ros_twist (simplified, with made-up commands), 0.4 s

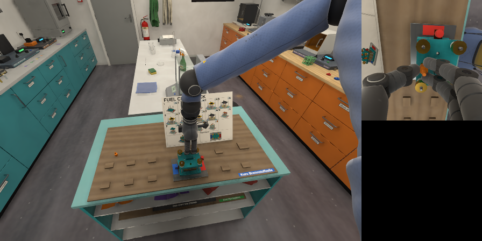R 605 -77 141, -4 0 -100, -100 -7 4, 3, tips 0 -14 176, 15 12 178, -15 11 178. Base. Head -4 42. Camera 141 -10 753, 74 -5 -67, -6 -100 0

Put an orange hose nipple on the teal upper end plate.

twist: {linear: {x: 0.001, y: 0.001, z: -0.024}, angular: {x: 0.00, y: 0.00, z: 0.00}}
gripper: {position: 0.000}
thumb: {thumb_x: 0.000, thumb_y: 0.000, thumb_z: 0.000}
index: {index_x: 0.000, index_y: 0.000, index_z: 0.000}
middle: {middle_x: 0.000, middle_y: 0.000, middle_z: 0.000}
cmd_vel: {linear: {x: 0.000, y: 0.000}, angular: {z: 0.000}}
head: {pan: 0.00, tilt: 0.00}
